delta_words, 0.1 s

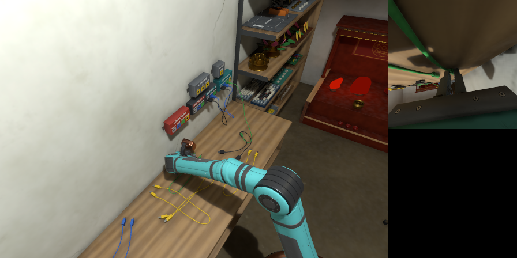R -66 1021 869, 37 60 71, -89 1 46, 11. Camera 1037, -4 68 73, 100 6 0

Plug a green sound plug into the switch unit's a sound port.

R right 2 up 14 near 4 ccw 1 tipleft 1 close 10
